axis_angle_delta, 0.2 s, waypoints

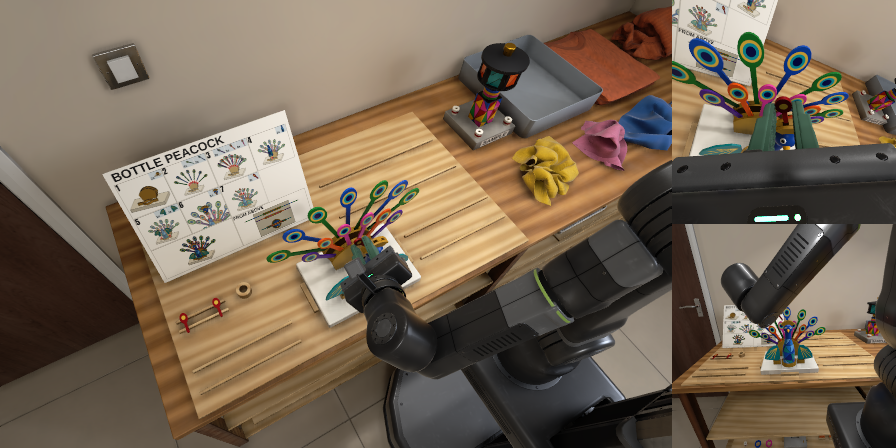R 356 285 278, 87 -27 -42, 0 -85 53, 17. Base. Camera 62 513 944, 46 -27 -85, -48 -88 2

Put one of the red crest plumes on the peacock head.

position: 0.1 -0.2 -0.4; gripper: 1.3
base: 0.0 0.0 0.0
